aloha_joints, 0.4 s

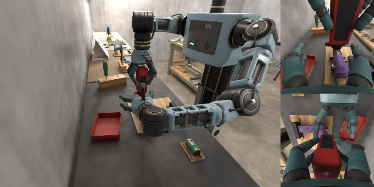R joints 92 -4 -84 64 -91 97 -103, 484 75 234, -1 -2 -100, 99 -15 -1, 33, tips 19 -25 130, 19 24 130, -19 24 130, -19 -27 130. L joints 37 25 -26 65 111 -90 3, 511 88 159, -17 -96 -24, -98 18 1, 112, tips 18 66 131, 19 -66 131, -19 -66 131, -19 66 131. Torso joints 782. Base. Camera 727 577 489, -37 -79 -49, -91 42 1
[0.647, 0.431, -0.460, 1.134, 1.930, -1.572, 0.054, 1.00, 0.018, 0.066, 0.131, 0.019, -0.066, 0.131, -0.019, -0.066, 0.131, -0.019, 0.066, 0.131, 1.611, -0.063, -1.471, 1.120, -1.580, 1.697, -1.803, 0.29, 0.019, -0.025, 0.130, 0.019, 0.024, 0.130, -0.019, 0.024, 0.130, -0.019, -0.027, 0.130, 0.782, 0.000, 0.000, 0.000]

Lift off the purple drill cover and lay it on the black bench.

[0.616, 0.539, -0.447, 1.167, 1.986, -1.598, 0.086, 0.86, 0.018, 0.054, 0.131, 0.019, -0.054, 0.131, -0.019, -0.054, 0.131, -0.019, 0.054, 0.131, 1.629, 0.161, -1.473, 1.441, -1.652, 1.638, -1.700, 0.16, 0.019, 0.002, 0.118, 0.019, -0.015, 0.109, -0.019, -0.015, 0.109, -0.019, 0.013, 0.110, 0.783, 0.000, 0.000, 0.000]
